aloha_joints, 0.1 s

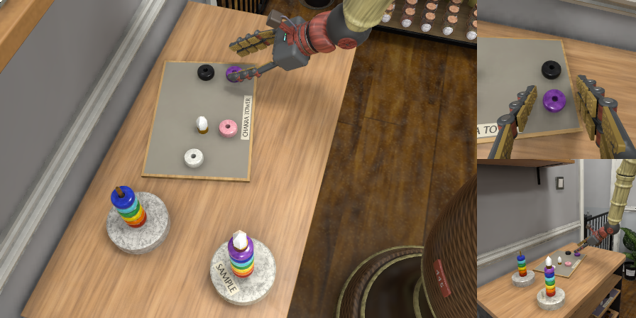R joints 57 28 52 82 135 38 2, 506 -515 68, 72 -32 -61, -26 -95 19, 59. Torso joints 253. Camera 538 169 830, -1 -50 -87, -100 9 -4
[0.998, 0.493, 0.901, 1.425, 2.360, 0.661, 0.039, 0.44, 0.253]

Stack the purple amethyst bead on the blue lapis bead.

[0.994, 0.518, 0.901, 1.403, 2.368, 0.661, 0.033, 0.44, 0.253]
